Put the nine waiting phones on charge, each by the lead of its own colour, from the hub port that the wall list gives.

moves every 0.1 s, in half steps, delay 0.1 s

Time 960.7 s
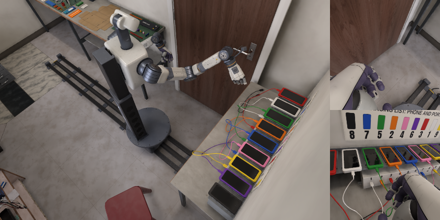C557 R601770476544589509521500402015t517526606i517568608m506544574r490540566l479539559e515785511 L472817574487574434419454464014t517474606i517433608m507457574r490460566l479461560e386810605

B507461541
B506465537
B503479523
hold
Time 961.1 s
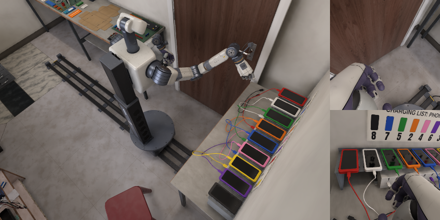C557 R615771486543589514531500405015t517526606i517568608m506544574r490540566l479539559e525785513 L477817570493574433424453455014t517474606i517433608m507457574r490460566l479461560e387810593

hold
hold
hold
hold
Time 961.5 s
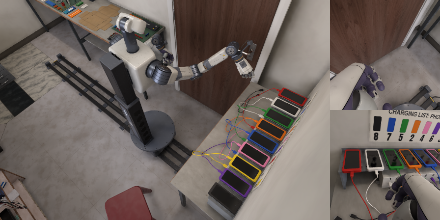C557 R614770488543589514531500405015t517526606i517568608m506544574r490540566l479539559e526785514 L476817571494574433424453455014t517474606i517433608m507457574r490460566l479461560e387810592

hold
hold
hold
hold
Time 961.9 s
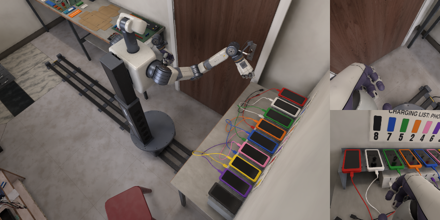C557 R614770488543589514531500405015t517526606i517568608m506544574r490540566l479539559e526785514 L476817571494574433424453455014t517474606i517433608m507457574r490460566l479461560e387810592

hold
R500506500 L500506500
R500518500e500518500 L500520500e500518500
R500536500e500536500 L500536500e500536500
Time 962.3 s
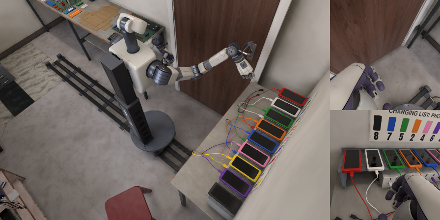C557 R614771488543589514531500405015t517526606i517568608m506544574r490540566l479539559e526785513 L476818571494574433424453455014t517474606i517433608m507457574r490460566l479461560e387810591

R500550500e498548499 L500548500e498546499
R502552501e496548500 L502550501e497544498
R500548500e497546501 L500548500e498544499
R500536500e503540502 L500536500e503542502
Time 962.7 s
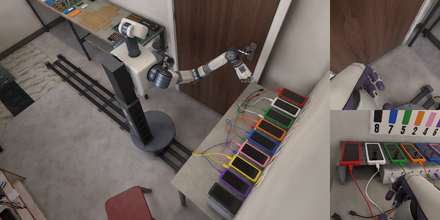C557 R615781488543589514531500405015t517526606i517568608m506544574r490540566l479539559e525794513 L476828571494574433424453455014t517474606i517433608m507457574r490460566l479461560e386818591

R500520500e506528501 L500522500e507534504
hold
hold
hold
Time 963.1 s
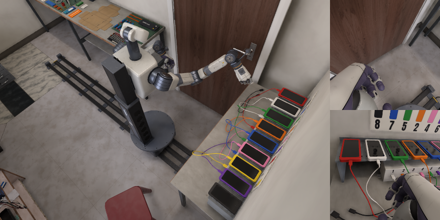C557 R615785488543589514531500405015t517526606i517568608m506544574r490540566l479539559e526800514 L476832571494574433424453455014t517474606i517433608m507457574r490460566l479461560e387825592

hold
R505504503
R534518513500498500500
R567532520500494500500
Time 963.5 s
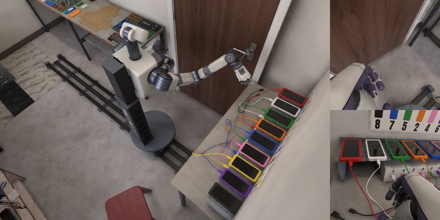C557 R615785488543589514531500405015t517526606i517568608m506544574r490540566l479539559e526800514 L476832571494574433424453455014t517474606i517433608m507457574r490460566l479461560e387824592

R587542525500492500500e533488471 L500500500
R591546529500492500500e543494446
R587558529501494498500e544500431
R574572524501496498500e535502439 L500500500
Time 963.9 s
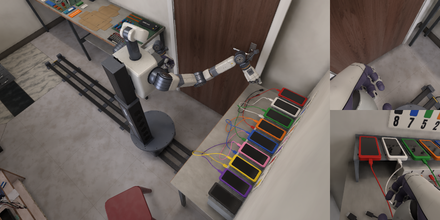C557 R633794494542589516536500407015t517526606i517568608m506544574r490540566l479539559e532797508 L476832571494574433424453455014t517474606i517433608m507457574r490460566l479461560e387824592

R552586518
R531596513501498498500
R515592511
R508578507500498500500
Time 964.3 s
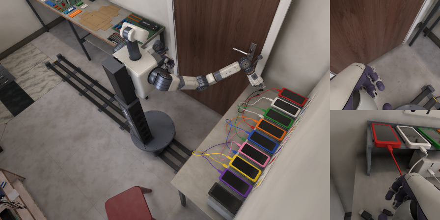C557 R643813497542589517537500407015t517526606i517568608m506544574r490540566l479539559e536799499 L476832571494574433424453455014t517474606i517433608m507457574r490460566l479461560e387824592

R504544505
hold
hold
hold
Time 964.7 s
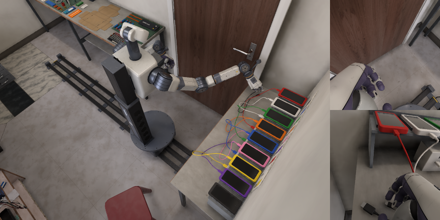C557 R644820498542589517538500408015t517526606i517568608m506544574r490540566l479539559e535802498 L476832571494574433424453455014t517474606i517433608m507457574r490460566l479461560e387824592

hold
hold
R520524505
R537548508
R537556508
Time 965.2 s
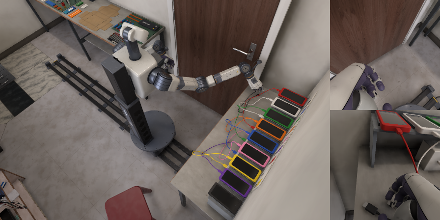C557 R646823499542589517538500408015t517526606i517568608m506544574r490540566l479539559e536801498 L476832571494574433424453455014t517474606i517433608m507457574r490460566l479461560e387824592

R525548505
R512536503501500498500
R503526499
R500514500
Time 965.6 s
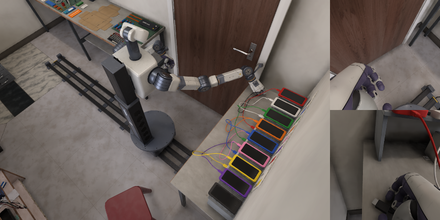C557 R651832500542589517538500407015t517526606i517568608m506544574r490540566l479539559e539797496 L476832571494574433424453455014t517474606i517433608m507457574r490460566l479461560e387824592

hold
hold
Rt500505500i500495500
hold
Ri501495500
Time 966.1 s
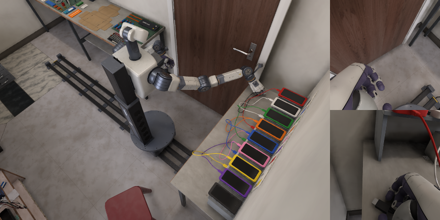C557 R651833500542589517538499407014t517526606i517567608m506544574r490540566l479539559e540796496 L476832571494574433424454455014t517474606i517433608m507457574r490460566l479461560e387824592

Ri501494500
Ri501494500
Rt500502500i500494500
Rt501501500i500499499
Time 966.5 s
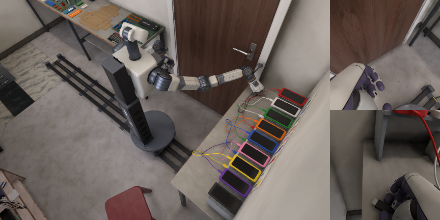C557 R651833500542589517538499407006t517531607i518560609m506544574r490540566l479539559e540796496 L476832571494574433424453455014t517474606i517433608m507457574r490460566l479461560e387824592

Rt501502499i501497498m500500499
Rt501504497i501494496m500500497r500500497l501501498
Rt500506497i501492496
Rm500500497r500500497l501501497
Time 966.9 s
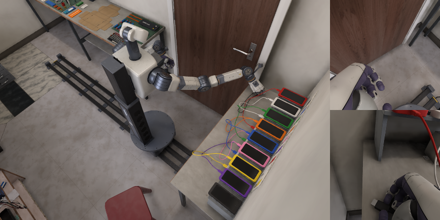C557 R651833500542589517538499407005t518532606i519559608m506544573r490540565l479539559e540796496 L476832571494574433424454455014t517474606i517433608m507457574r490460566l479461560e387824592

R499506502t500507497i502491496m500500497r500500497
R499500502m500500497r500500497l500500498
R499490502m500500497r500500497l500500498
R499478502t500506497i501492496m500500497r500500497l500500498
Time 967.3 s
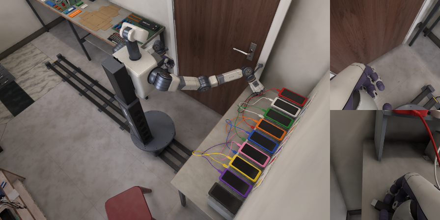C557 R651832500542589517538500407004t518532607i519559609m506544569r490540561l479540556e539797496 L476832571494574433424453455014t517474606i517433608m507457574r490460566l479461560e387824592

R500464500t500503498i500494497m500500497l500501498
R500460500t500502498i500495497m500500497r500501498l500501498
R500474500m500501498
R500490500r500502499
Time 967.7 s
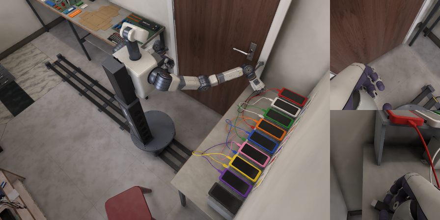C557 R651826500542589517538500408004t517532607i518559609m506544565r490540559l479541553e540796496 L476832571494574433424453455014t517474606i517433608m507457574r490460566l479461560e387824592

hold
hold
R466504508500490500500
R431508511500480500500e438582492
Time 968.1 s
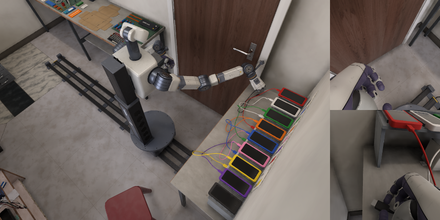C557 R650825500542589518539500408005t517532607i518559609m506545564r490542558l478541552e540796497 L476832571494574433424453455014t517474606i517433608m507457574r490460566l479461560e387824592

R421520513500478500500t500503498m500500501e433588476
R439526509500482500500t500504498i501494497e449568464
R466534508500488500500t500505497i501493496m500500499r499501499l500501499e472542465
R489532503i501492496e489520475
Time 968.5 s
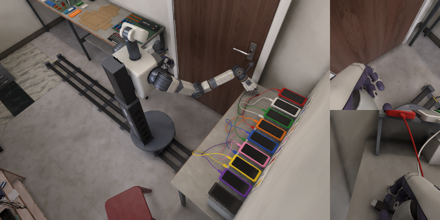C557 R636829502539589523551500414005t517532607i518559609m506545565r490542558l478541552e528811493 L476832571494574433424453455014t517474606i517433608m507457574r490460566l479461560e387824592

R499518502t500503498i501494497
Rt500502498i501495497
R500502500t500503498i501494497m500500501l501499501
Rt500502498i501495497r500499501
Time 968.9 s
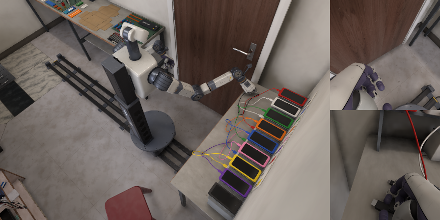C557 R635832503539589524552500415005t517532607i518559609m506545563r490543557l478542551e526814490 L476832571494574433424453455014t517474606i517433608m507457574r490460566l479461560e387824592

Rt500502499i501496498
Rt500501500i500499500r500500499l500501500
Rt500499500i500501500m500500499r500501499
Rt500496500i500503500l500501499
Rt500494501i499505499
Rt500493500i499508499m500499504r500500503l500499501
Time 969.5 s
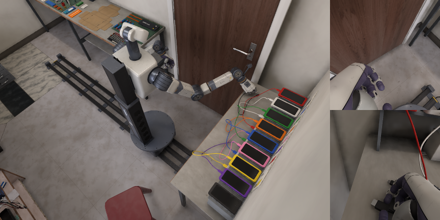C557 R635833503539589524552500415007t518531607i518560609m506545564r490543557l478542552e526814490 L476832571494574433424453455014t517474606i517433608m507457574r490460566l479461560e387824592

Rt500498500i499505500m500500506r500498506l501498505
Ri500502500m500500506r500499504l500499503
Rm500500506r500497504l501498504
Rm500499505r500498503l501498503
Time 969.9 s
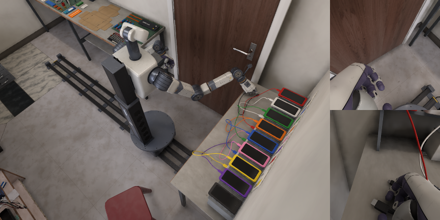C557 R635833503539589524552500415015t518526607i517567608m506544569r490541562l478540555e526814490 L476832571494574433424453455014t517474606i517433608m507457574r490460566l479461560e387824592

R500500500500502500500r500499503l501499504
R497500501500508500500r500500502l500500502
R497502501500512500500
R498506503500514500500r500500501l500500501
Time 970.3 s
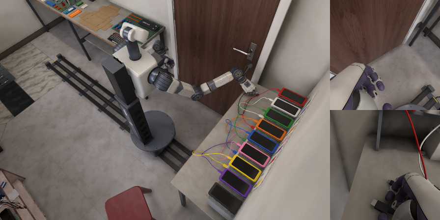C557 R635833503540589522549500413013t518527607i517567608m506543574r490540565l479539559e526813491 L476832571494574433424453455014t517474606i517433608m507457574r490460566l479461560e387824592

R498508503500512500500
hold
R500506500499502502500
Rt499499500
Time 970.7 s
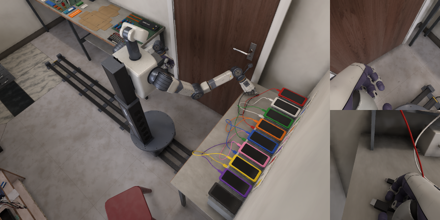C557 R635833503542589520543500410012t518528606i518567608m506543574r490540566l479539560e527812492 L476832571494574433424453455014t517474606i517433608m507457574r490460566l479461560e387824592

hold
Rt499504500i500495500
Rt500504500
Ri500495500
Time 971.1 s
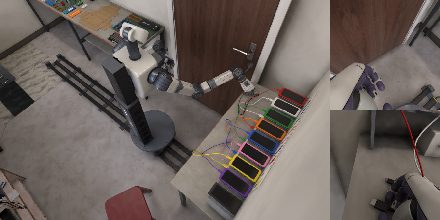C557 R635833503541589519543500410010t518529606i518564608m506543574r490540566l479539560e527812492 L476832571494574433424453455014t517474606i517433608m507457574r490460566l479461560e387824592

Rt500503500i501495500
Ri501495500
Rt500502500i501495500
Rt500500499i500499499
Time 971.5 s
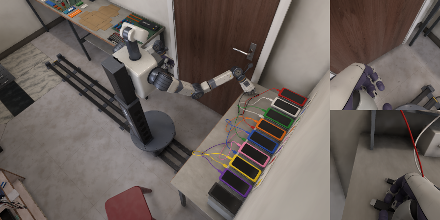C557 R635833503541589519543500410005t518532606i518560608m506543574r490540566l479539560e527812492 L476832571494574433424453455014t517474606i517433608m507457574r490460566l479461560e387824592

Rt500503498i500497497m500500498r500501498l500501498
Rt500506497i501494496m500500497r500500497l501500497
Rm500500497r500500497l501501497
Rt500506497i501492497m500500497r500500497l501501497
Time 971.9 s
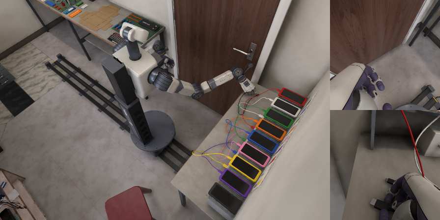C557 R635833503541589519543500410004t518533606i518560607m506543572r490540564l479539557e527812492 L476832571494574433424453455014t517474606i517433608m507457574r490460566l479461560e387824592

R500498500m500500497r500500497
R500492500m500500497r500500497l500500498
R500484500t500505498i501493497m500500497r500500497l500500498
R500476500t500502499i501495498m500500497l500500498
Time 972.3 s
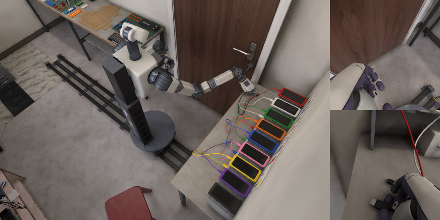C557 R635832503541589519543500410004t518533606i518560608m506543568r490540560l479540555e527812492 L476832571494574433424453455014t517474606i517433608m507457574r490460566l479461560e387824592

R500466500i501496498m500500497r500501498l500501498
R500462500m500501498
R500474500r500502499
hold
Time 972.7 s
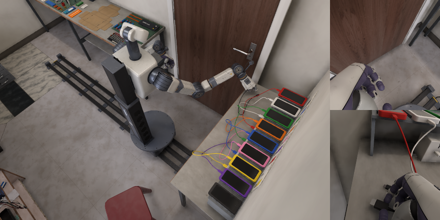C557 R635826503541589519543500410004t518533606i518560608m506544565r490541558l478541552e528811493 L476832571494574433424453455014t517474606i517433608m507457574r490460566l479461560e387824592

hold
R500500500
R497496501
R479480504e494508494
R461464508e491514483
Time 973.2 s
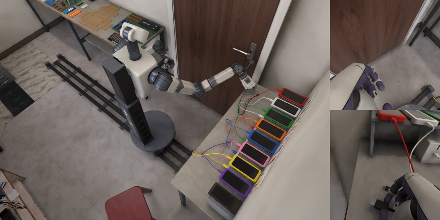C557 R634824503541589519543500410004t518533606i518560608m506544564r490542558l478541552e529810494 L476832571494574433424453455014t517474606i517433608m507457574r490460566l479461560e387824592

R450452511e488514489
R447452516i501495498e485512503
R445454524500502500500t500503498i501494497r500501499e482510515
R445458528498502499500t500504498m500500499l500501499
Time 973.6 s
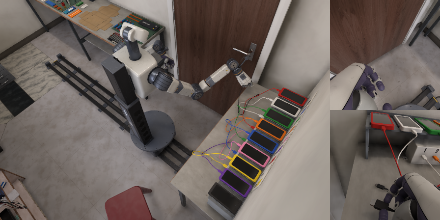C557 R624815506541589519543500410004t518533606i519560608m506544564r490542558l478541552e526813492 L476832571494574433424453455014t517474606i517433608m507457574r490460566l479461560e387824592

R446462534496502500500t500505497i501493496
R445468540496502500500t500506497i501492496r499500499
R447472544496502500500m500501499
R447476548494504499500t500505497i501493496
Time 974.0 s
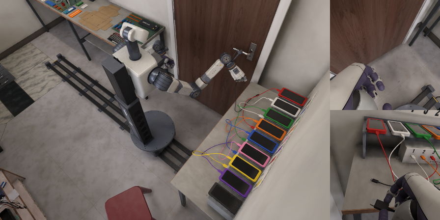C557 R612807513542589517541497409004t518533606i518560608m506544564r490543556l478542551e522815497 L476832571494574433424453455014t517474606i517433608m507457574r490460566l479461560e387824592

R447476548495504497500t500504498i501493497
R446476550495504497500t500501499i501496498
R446476550494502499500m500499501
R448476551494502499500r500500501l501499501e487494527
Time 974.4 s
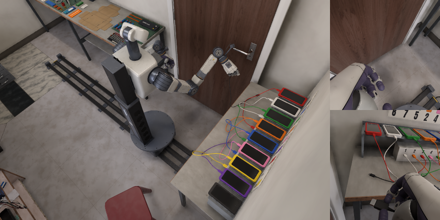C557 R601802523545589512539493408005t518533606i518560608m506545563r489543556l478542551e517815503 L476832571494574433424453455014t517474606i517433608m507457574r490460566l479461560e387824592

R449478549494504499500m500499502e488494525
R449478549495504497500
R451478546495502497500
R456480541496502500500e470490540
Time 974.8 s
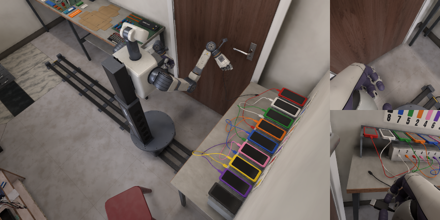C557 R590797533546588507537488408004t518533606i518560608m506544565r490543557l479541552e514814509 L476832571494574433424453455014t517474606i517433608m507457574r490460566l479461560e387824592

R472488525497502501500e475492532
Re488496514
hold
hold
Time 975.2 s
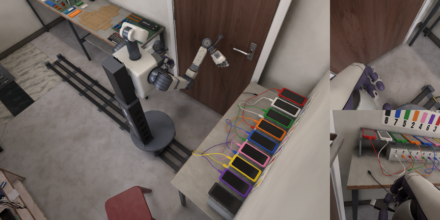C557 R585795537547588505536486408004t518533606i518560608m506544565r490543557l479541552e510812514 L476832571494574433424453455014t517474606i517433608m507457574r490460566l479461560e387824592

hold
hold
hold
hold
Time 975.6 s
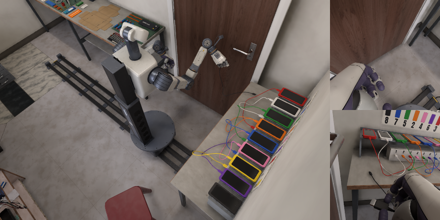C557 R585795537547588505536487408004t518533606i518560608m506544565r490543557l479541552e510812514 L476832571494574433424453455014t517474606i517433608m507457574r490460566l479461560e387824592

hold
hold
hold
hold
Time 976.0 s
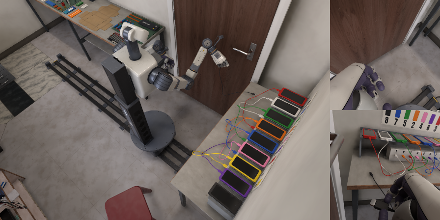C557 R586795537547588505536487408004t518533606i518560608m506544565r490543557l479541552e510812514 L476832571494574433424453455014t517474606i517433608m507457574r490460566l479461560e387824592

hold
hold
hold
hold
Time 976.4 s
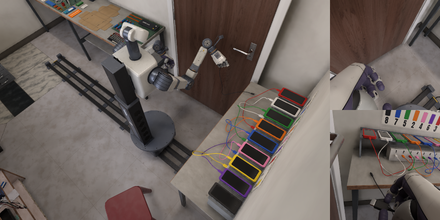C557 R586795537547588505536487408004t518533606i518560608m506544565r490543557l479541552e510812514 L476832571494574433424453455014t517474606i517433608m507457574r490460566l479461560e387824592

hold
hold
hold
hold
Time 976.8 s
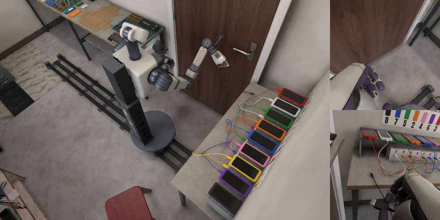C557 R586795537547588505536487408004t518533606i518560608m506544565r490543557l479541552e510812514 L476832571494574433424453455014t517474606i517433608m507457574r490460566l479461560e387824592

hold
hold
hold
hold
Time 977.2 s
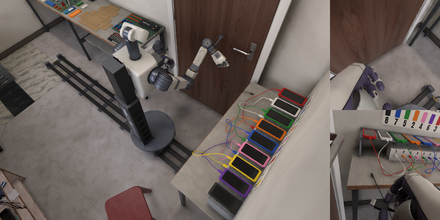C557 R586795537547588505536487408004t518533606i518560608m506544565r490543557l479541552e510812514 L476832571494574433424453455014t517474606i517433608m507457574r490460566l479461560e387824592

hold
hold
hold
hold
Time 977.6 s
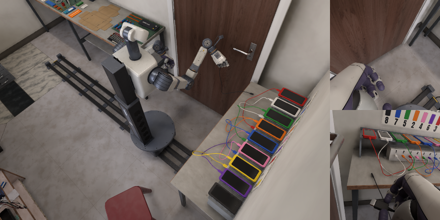C557 R586795537547588505536487408004t518533606i518560608m506544565r490543557l479541552e510812514 L476832571494574433424453455014t517474606i517433608m507457574r490460566l479461560e387824592

hold
hold
hold
hold
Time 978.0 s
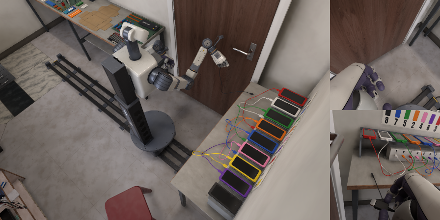C557 R586795537547588505536487408004t518533606i518560608m506544565r490543557l479541552e510812514 L476832571494574433424453455014t517474606i517433608m507457574r490460566l479461560e387824592

hold
hold
hold
hold
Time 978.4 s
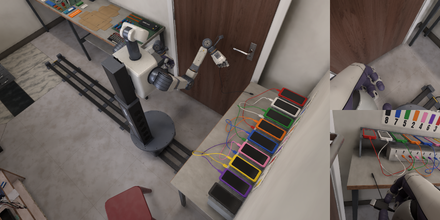C557 R586795537547588505536487408004t518533606i518560608m506544565r490543557l479541552e510812514 L476832571494574433424453455014t517474606i517433608m507457574r490460566l479461560e387824592

hold
hold
hold
hold
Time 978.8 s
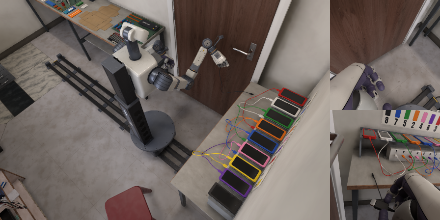C557 R586795537547588505536487408004t518533606i518560608m506544565r490543557l479541552e510812514 L476832571494574433424453455014t517474606i517433608m507457574r490460566l479461560e387824592

hold
hold
hold
hold
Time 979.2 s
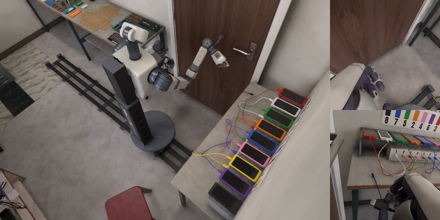C557 R586795537547588505536487408004t518533606i518560608m506544565r490543557l479541552e510812514 L476832571494574433424453455014t517474606i517433608m507457574r490460566l479461560e387824592

hold
hold
hold
hold
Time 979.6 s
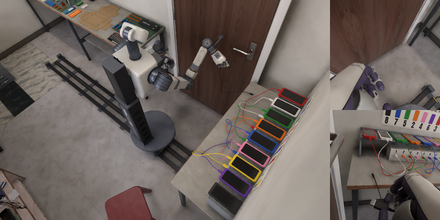C557 R586795537547588505536487408004t518533606i518560608m506544565r490543557l479541552e510812514 L476832571494574433424453455014t517474606i517433608m507457574r490460566l479461560e387824592

hold
hold
hold
hold
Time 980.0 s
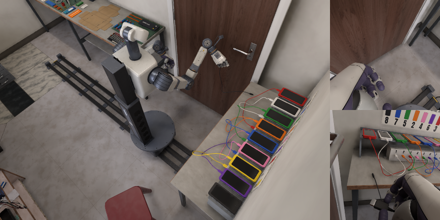C557 R586795537547588505536487408004t518533606i518560608m506544565r490543557l479541552e510812514 L476832571494574433424453455014t517474606i517433608m507457574r490460566l479461560e387824592

hold
hold
hold
hold
R512466486492500498500
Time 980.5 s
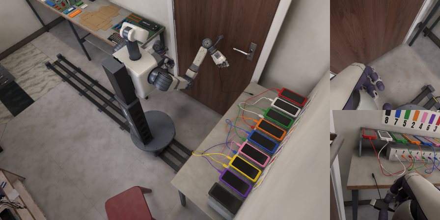C557 R586795537547588505536487408004t518533606i518560608m506544565r490543557l479541552e510812514 L476832571494574433424453455014t517474606i517433608m507457574r490460566l479461560e387824592

R525430473485500494500e533472507
R531410462483500493500
R531410462483500493500i501495497
R532408461481500494500t499501500
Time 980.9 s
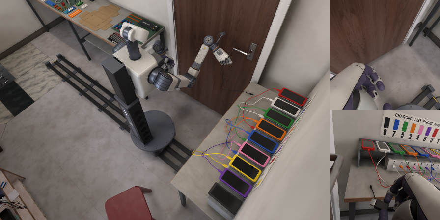C557 R590784532549587498536478409004t518533606i518560608m506544565r490543557l479541552e516807515 L476832571494574433424453455014t517474606i517433608m507457574r490460566l479461560e387824591

R534408462481500494500
R535410463482500492500
R537410464483500493500
R540410463485500494500
